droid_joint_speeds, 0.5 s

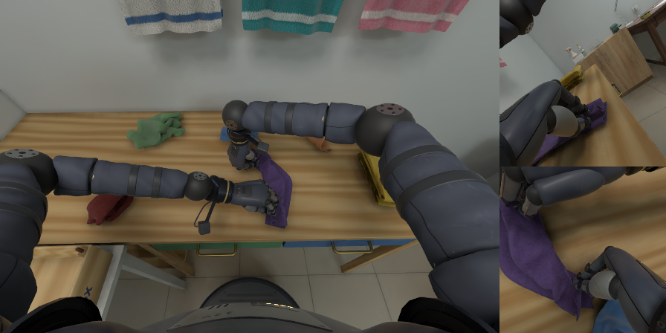R joints 79 6 -99 74 78 -80 -57, 539 -17 805, 40 -53 -75, -44 60 -67, 0, tips 16 44 125, 22 50 126, 8 52 128, -12 47 121, -28 49 110. L joints 68 37 -110 109 -14 9 71, 361 -60 805, -2 -53 -85, 1 85 -53, 0, tips 15 -41 125, 20 -53 126, 2 -47 125, -12 -47 121, -28 -49 109. Torso joints 656. Base. Head 0 54. Camera 123 0 1357, 58 0 -81, 0 -100 0

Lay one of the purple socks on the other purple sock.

[0.01, 0.00, 0.01, 0.01, 0.01, -0.02, 0.01, 0.70, -0.007, -0.101, 0.026, 0.004, 0.072, 0.015, -0.002, 0.058, 0.009, 0.000, 0.035, -0.001, -0.001, 0.039, 0.001, 0.02, 0.01, -0.01, 0.02, 0.01, -0.01, 0.01, 0.70, -0.007, 0.089, 0.027, 0.003, -0.071, 0.016, 0.000, -0.055, 0.009, -0.001, -0.034, 0.001, 0.000, -0.040, 0.000, 0.000, 0.000, 0.000, 0.000, 0.00, 0.00]
